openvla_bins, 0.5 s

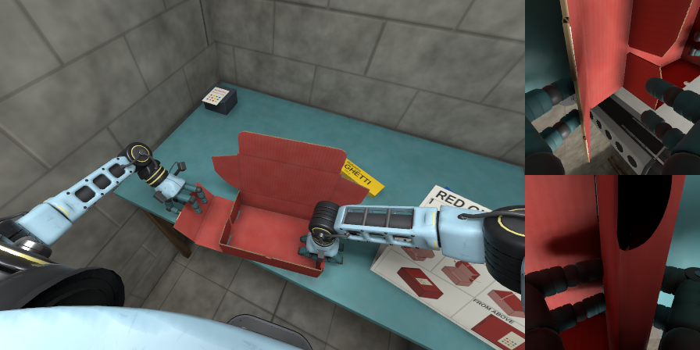R 174 239 696, 14 62 77, 95 13 -27, 4, tips 19 -12 107, 19 7 107, -19 8 107, -19 -12 106. L -200 104 700, 60 67 44, 74 -26 -62, 56, tips 19 36 119, 19 -36 119, -19 -36 119, -19 37 119. Base. Head 17 54. Camera 1512, 0 -59 -81

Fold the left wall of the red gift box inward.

128 128 128 128 128 128 0 128 128 128 128 128 128 128 128 128 128 128 128 173 116 83 135 142 112 129 128 128 128 128 128 128 128 127 127 128 128 128 128 128 128 128 128
